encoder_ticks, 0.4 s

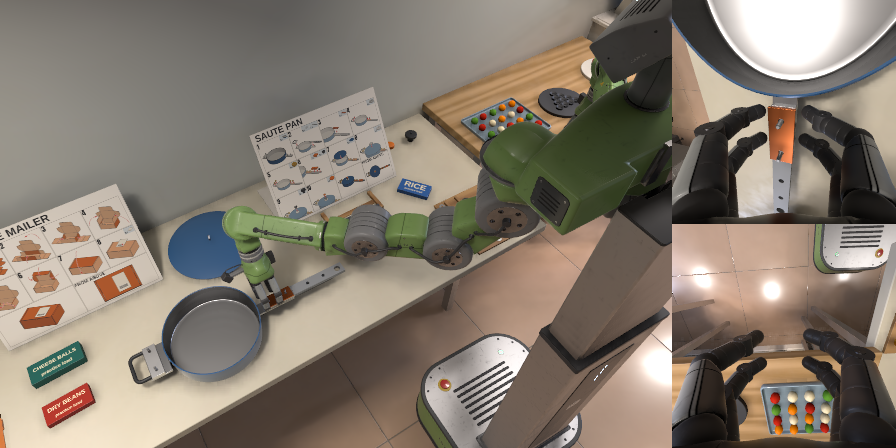R joints 40 -20 80 54 117 151 -13, 386 -453 960, 0 0 -100, 0 100 0, 43, tips 18 -30 146, 18 30 147, -18 30 147, -18 -30 147. L joints 48 31 38 20 126 125 -91, 393 611 880, -25 -2 -97, 97 2 -25, 39, tips 19 27 147, 18 -28 147, -18 -28 147, -18 26 146. Torso joints 745. Base. Camera -344 764 2041, 57 -28 -77, -48 -88 -3
2504,1816,2961,2665,3380,3770,1900,43,18,-30,146,18,30,147,-18,30,147,-18,-30,147,2596,2405,2483,2274,3484,3468,1008,39,19,27,147,18,-28,147,-18,-28,147,-18,26,146,745,0,0,2048

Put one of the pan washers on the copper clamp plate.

2504,1816,2961,2665,3381,3770,1900,44,18,-30,147,18,29,147,-18,29,147,-18,-29,147,2595,2401,2497,2271,3477,3478,1000,42,19,29,147,18,-29,147,-18,-29,147,-18,29,147,745,0,0,2048
